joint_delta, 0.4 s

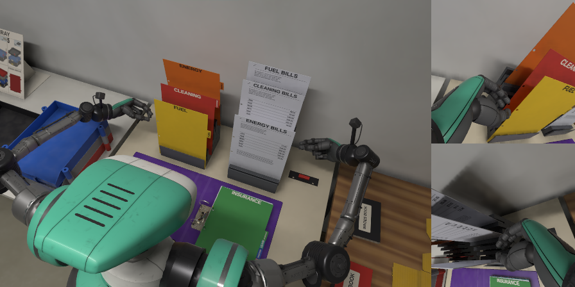R joints 66 50 -27 64 99 -83 48, 623 -306 244, -13 93 -36, 83 -9 -54, 7, tips 15 36 124, 23 58 126, 7 58 125, -10 40 66, -21 39 59. L joints 78 79 -78 94 150 -31 3, 582 279 204, 8 -90 -43, -99 -10 2, 8, tips 15 -36 125, 23 -58 126, 7 -58 125, -10 -40 66, -21 -39 59. Torso joints 202. Base. Camera -153 -251 1137, 59 20 -78, 35 -94 2

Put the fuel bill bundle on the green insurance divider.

R541398581378519653309501t500500500i500500500m500500500r500500500l500500500 Lt500500500i500500500m500501499r500500500l501500500 B500500500
